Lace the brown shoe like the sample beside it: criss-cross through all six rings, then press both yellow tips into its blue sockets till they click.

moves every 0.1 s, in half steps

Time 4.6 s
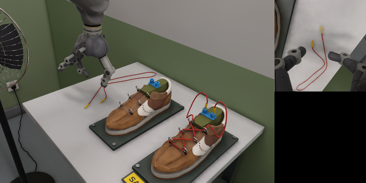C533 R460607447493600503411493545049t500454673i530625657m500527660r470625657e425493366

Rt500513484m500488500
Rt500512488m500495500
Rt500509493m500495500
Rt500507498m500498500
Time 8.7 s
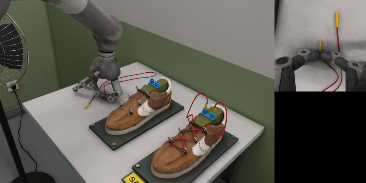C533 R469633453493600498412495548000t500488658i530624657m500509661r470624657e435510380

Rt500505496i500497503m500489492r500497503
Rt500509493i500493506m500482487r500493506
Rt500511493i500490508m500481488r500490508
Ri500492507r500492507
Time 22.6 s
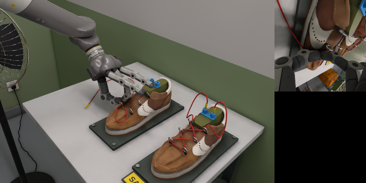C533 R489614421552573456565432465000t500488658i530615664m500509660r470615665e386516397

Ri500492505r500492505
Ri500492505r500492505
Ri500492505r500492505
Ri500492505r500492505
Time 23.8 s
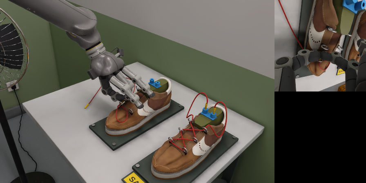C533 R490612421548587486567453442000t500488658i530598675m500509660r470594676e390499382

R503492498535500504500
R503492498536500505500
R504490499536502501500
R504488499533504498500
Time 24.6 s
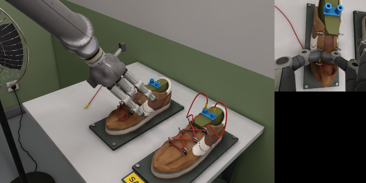C533 R493607423548584524562487423000t500488658i530598675m500509660r470594676e398485362

R531478512499514523500
R532480513493512530500
R535482514492508533500
R539484516491502532500
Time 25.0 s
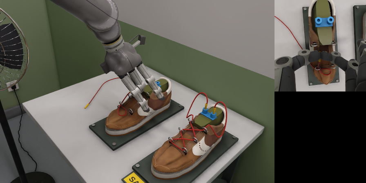C533 R500603425532593518556497418000t500488658i530598675m500509660r470594676e408488364

R540490517487496530500
R541494519483490528500
R544498519482486526500
R544498519483484525500
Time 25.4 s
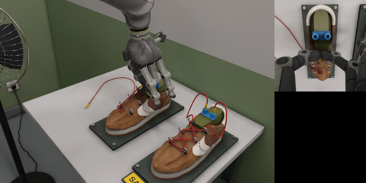C533 R509601429511599507562499421000t500488658i530598675m500509660r470594676e423498373

R528500514489488516500
hold
R497498500
hold
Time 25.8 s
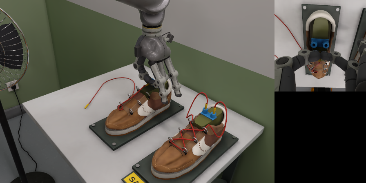C533 R512601431504600503566500425000t500488658i530598675m500509660r470594676e430504377

hold
hold
R500504500
R501510502
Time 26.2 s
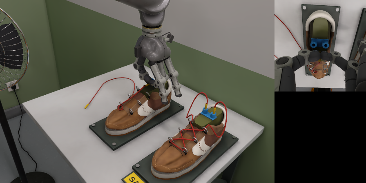C533 R512601431504600503566500425000t500488658i530598675m500509660r470594676e430504377

R502514503
R502512503
R501506502
hold
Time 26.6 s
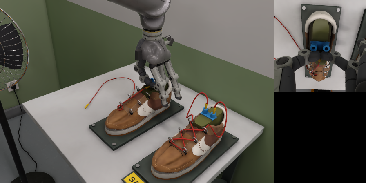C533 R512604431504600503566500425000t500488658i530598675m500509660r470594676e431505378

hold
Rt500511493m500481488
Rt500504498m500493497
Rt500499500m500501500
Rt500498500m500502500
Rt500496500m500504500
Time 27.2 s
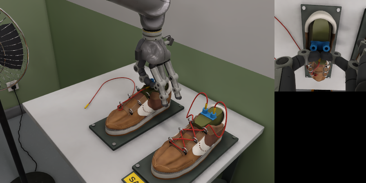C533 R512604431504600503566500425000t500487658i530598675m500510661r470594676e431505378

Rt500494500i500503498m500506500r500504498
Ri500514491m500506500r500514493
Ri500520487r500522488
Ri500519487r500520488
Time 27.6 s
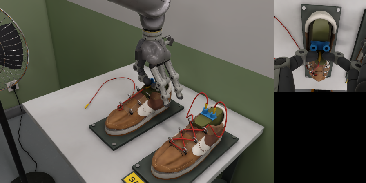C533 R512604431504600503566500425010t500482658i530609669m500516661r470606670e431505378

Ri500514490r500515490
R499500498i500508493r500510492
R490496490t500499500i500505496r500507494
R480492483i500502498
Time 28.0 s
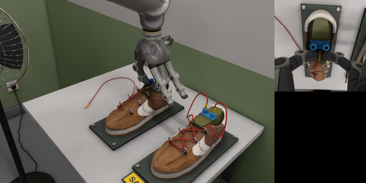C533 R512604430504600503566500425011t500482658i530621660m500516661r470621660e430504377

R476490478i500504496r500504496
R479494481i500503497
R487496490i500503497
R495498496i500504496
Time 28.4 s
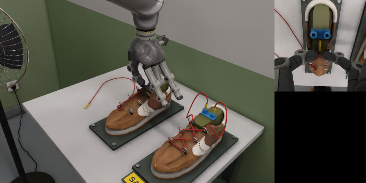C533 R507602427504600503566500425012t500481658i530622660m500516661r470621660e426500374

hold
hold
R500506500501494502500i500503497
R500510500501488502500
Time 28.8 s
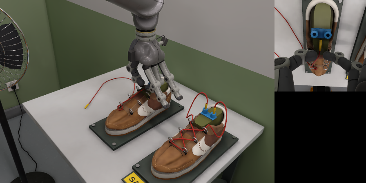C533 R507603426503600504568501427012t500481658i530622660m500516661r470621660e427500374

R500512500500490500500
R500510500
hold
Ri500503497
Rt500504500m500496500r500504496
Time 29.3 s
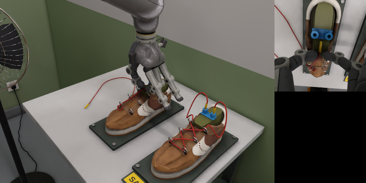C533 R507604426503600504571500429012t500481658i530621661m500516660r470621660e427500374

Rt500505500m500495500
R500502500i500504496m500495500
Rt500504500m500495500
Rt500504500m500495500r500504496
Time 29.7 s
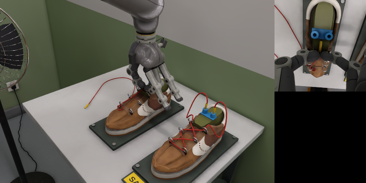C533 R507605426503600504571500429001t500486658i530620661m500510660r470620661e427500374

hold
R500502500t500504500m500497500
Rt500504500m500495500
Rt500504500m500498500
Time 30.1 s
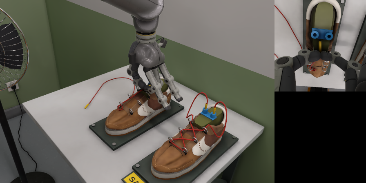C533 R507604426503600504571500429000t500489658i530620661m500508661r470620661e427500374

Rt500502498m500495497r500504496
Rt500507495i500501499m500488492r500501499
Rt500511493i500497502m500481488r500498502
Rt500512492i500494505m500480487r500495504
Rt500510494i500494504m500482489r500494505
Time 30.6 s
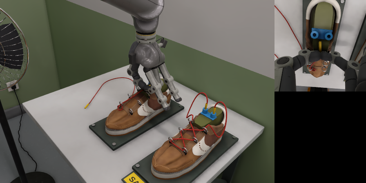C533 R507605426504600504571500429000t500490658i530614666m500508660r470617664e427500374

Rt500508495m500486492
Rt500505497i500500499m500490495r500498502
Rt500503498i500499501m500493497r500502499
R498500501i500499500m500494497r500505496
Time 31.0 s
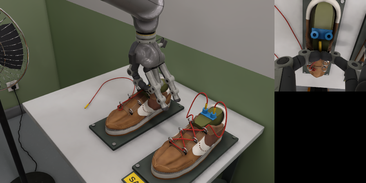C533 R507604426504600504571500429000t500489658i530612667m500508660r470612668e427500374

R496492498t500503498i500500499r500506496
R491482492501502502500i500502498r500505496
R482486476502508506500t500504498i500502498m500493496r500504497
R473502460504516509500t500503498i500501500m500494497r500501499
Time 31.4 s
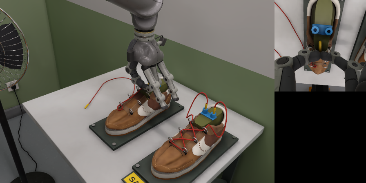C533 R505602424502600504569502427000t500489658i530612666m500508661r470617663e426498372

R467512452505520514500i500498501r500499501
R462514449506522515500i500498502
R462516449506524515500r500498501
R465516453505522514500r500499500
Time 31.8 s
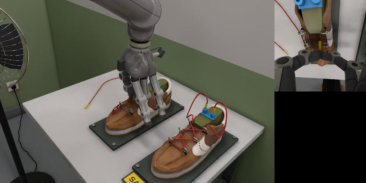C533 R497605413493599510555512417000t500489658i530611668m500508661r470616664e424493365

R479510471503512508500
R493504490500504503500r500497502
Rr500495504
hold
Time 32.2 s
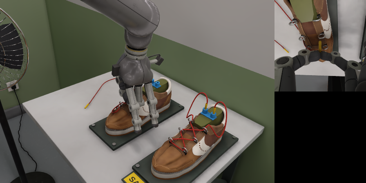C533 R494607410490599512549515414000t500489658i530610668m500508661r470613666e423491363

Rr500496502
R502508499i500499500r500499500
R502520499
R504520499r500501500
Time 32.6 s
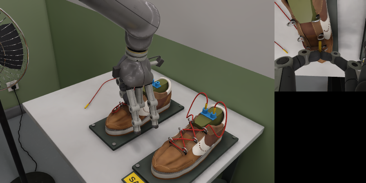C533 R494609409490599511549515414000t500489658i530609669m500508661r470610668e424492363

R508510504r500499501
R510502507502500499500r500499501
R510500507503498498500
R511500504509492496500
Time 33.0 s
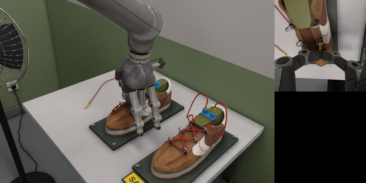C533 R496610411490599512550516415000t500489658i530609668m500508661r470610669e425493365

R512502503516488491500
R511502502519484489500
R510502503520482487500i500501499r500501499
R511504502519484489500i500502499r500502499
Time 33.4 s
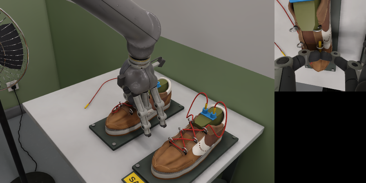C533 R499611412496597524561522424000t500489658i530609668m500508661r470610669e426491359

R510504503516488491500i500503498r500503498
R506502505508494494500i500504498r500503498
R502498503503498498500i500503498r500502498
R501498502t500504498m500493496
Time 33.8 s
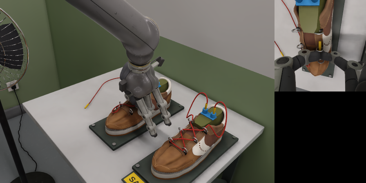C533 R500611412499595531566524429000t500489658i530613666m500508661r470613667e427490357

Ri500499500m500492496r500500499
Rt500505497i500499501m500492495r500499501
Rt500503498i500501500m500494496r500501500
Rt500498499i500506496m500501498r500506496
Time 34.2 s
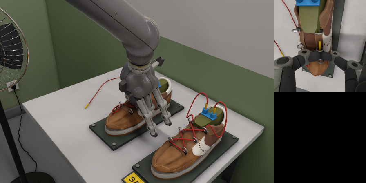C533 R500611412499595531567524429000t500489658i530614666m500508661r470614666e427490356

Rt500492500i500510492m500508499r500510492
Rt500491501i500510492m500510500r500510492
Rt500491501
Rt500494500
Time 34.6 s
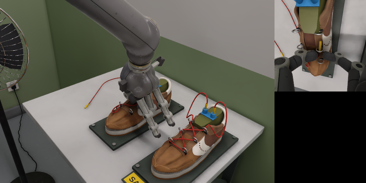C533 R500611413499595531566524429013t500480658i530625657m500517660r470624657e427490356

Rt500498500m500502500r500501499
hold
R502494499t500501500
R504484499501500502500
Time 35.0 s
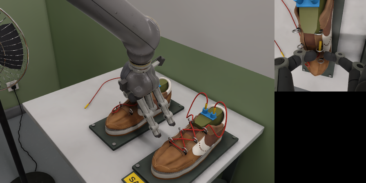C533 R501610413498595531566525429015t500479658i530625657m500518660r470625657e427489356

R515480506504496502500
R529484519506494505500
R527492520505494506500
hold
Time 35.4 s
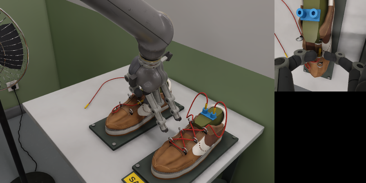C533 R505607416494594534568529433015t500480658i530625657m500518660r470625657e431492357

hold
hold
R500502500501500502500t500501500m500499500
R503508500505500514500t500502499m500497499r500499501
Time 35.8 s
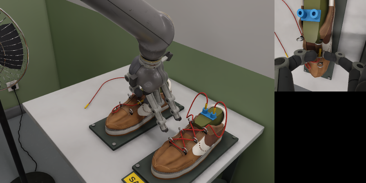C533 R505607416492593535568531433014t500480658i530625657m500518660r470625657e432492357

R503512500511500524500t500504498i500497502m500494497r500496504
R502516503511500522500t500501500i500500499m500499500r500499500
R500514503507500512500i500501499r500501499
R496508505
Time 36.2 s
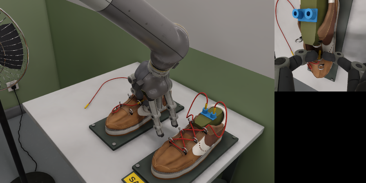C533 R505610416480589541563543435010t500482658i530625657m500515660r470621660e440497358

Rr500505496
R502500499
Rt500504500m500496500r500502498
R500500500t500505500m500495500
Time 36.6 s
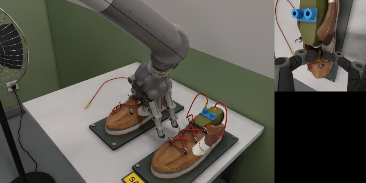C533 R505611416480589541563543435008t500483658i530625657m500514660r470625657e440497358

Rt500505500
Rt500504500m500495500
Rt500504500m500495500
Rt500504500
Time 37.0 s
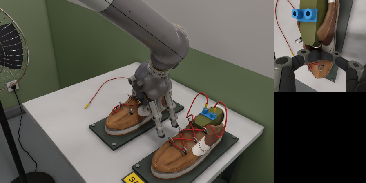C533 R505610417480589541563543435000t500487658i530625657m500510661r470625657e440497358

Rt500501499i500499501m500496498r500499501
Rt500501498i500496503m500496497r500496503
Rt500503498i500496504m500494497r500495504
Ri500496504r500495504
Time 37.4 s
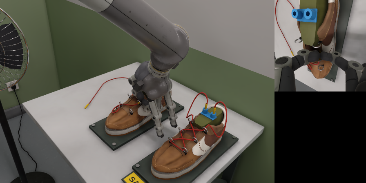C533 R505611417480589541563543435000t500487658i530622659m500509660r470621660e440497358

Ri500495504r500496503
Ri500498502r500497503
R501496502502502493500
R504492505502502483500i500504497r500498501
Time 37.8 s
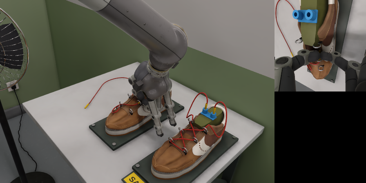C533 R506610417484589542564542435000t500488658i530618663m500509660r470618663e439496357

R504490505504502475500
R502488506506504468500t500504498i500501499m500494497
R502488506508506464500m500493496r500499501
R502486506508506464500t500505497i500499501m500492495r500498502
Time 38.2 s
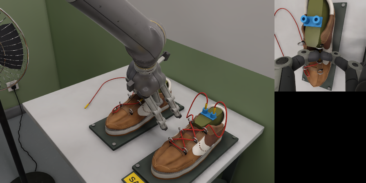C533 R507607418507588546570528435000t500488658i530619662m500509660r470616664e430489353

R502488503507506465500i500497502m500491495r500497503
R502486503506508468500
R503482508499508476500t500506496m500490494r500497502
R508480514490506487500t500507496i500496503m500489493
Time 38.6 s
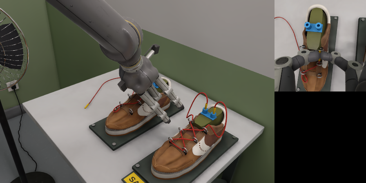C533 R508604420527584546572514432000t500488658i530616664m500509660r470612667e423485349

R511484524484504502500i500494504r500498501
R510492527475502513500t500508496m500488493r500497502
R510496527470502517500t500508495i500496503m500487492r500497502
R509496526469504518500i500496502m500486491r500497502
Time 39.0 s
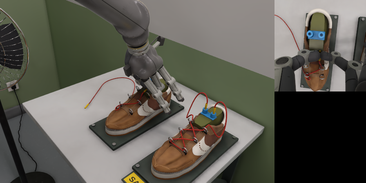C533 R510602425519594529569508428000t500488658i530611668m500509660r470609669e420489360

R509496526467504519500
R510496527470502520500t500509494i500497502m500485490r500497502
R509500526473502517500t500510494i500498502m500484490r500497502
R509504518478502514500
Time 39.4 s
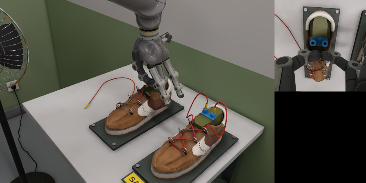C533 R512602430507599508567501425000t500488658i530607670m500509660r470607670e426501375

R506510511487502510500i500496502m500483489r500497502
R504516505495500504500t500511493i500498501m500482488r500497501
R501512502
Ri500497501m500481487r500497501
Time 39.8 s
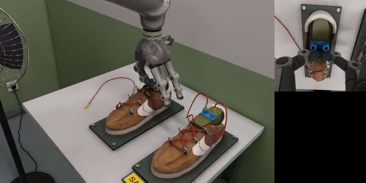C533 R512604431504600504566500425000t500488658i530605671m500509660r470603672e429506379

R500500500500500500500t500512492m500480486r500498501
Ri500496502m500479486r500497502
Rt500510494m500483489
Rt500504498i500501500m500493496r500500499
Rt500499500m500501500r500502499
Rt500498500m500502500
